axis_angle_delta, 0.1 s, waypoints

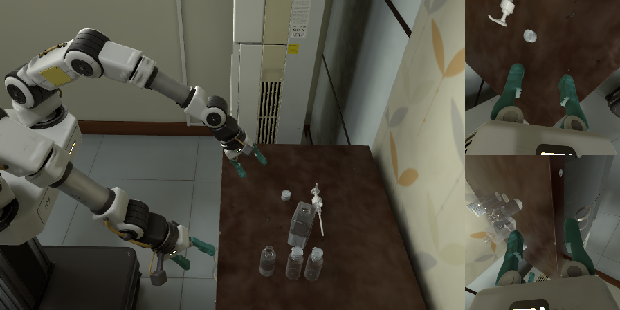R 529 -235 89, 62 7 -78, -77 -12 -63, 58. L 658 38 106, 51 -11 -85, -84 -28 -47, 50. Camera 605 -730 870, 0 73 -69, 100 1 1

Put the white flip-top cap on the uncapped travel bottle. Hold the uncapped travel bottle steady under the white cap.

right position: 5.0 0.0 -1.0; rotation: -0.58 -0.47 0.66 47.7
left position: 5.5 -0.9 -2.0; rotation: -0.63 -0.17 0.75 45.0
